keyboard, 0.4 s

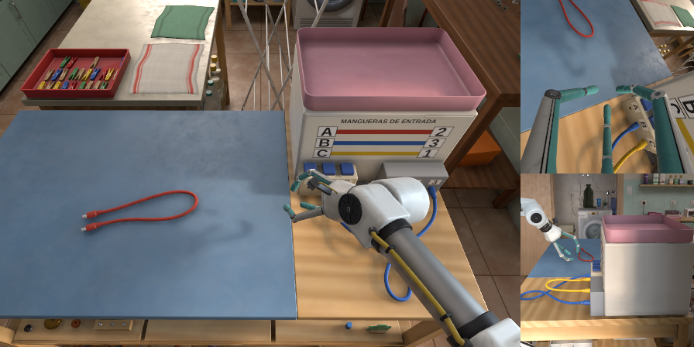R 84 651 420, -47 74 49, 72 0 69, 40, tips 0 -27 200, 22 13 199, -23 13 200. Camera 771, 0 79 61, 100 0 0

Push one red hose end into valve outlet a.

> a95 w4 q14
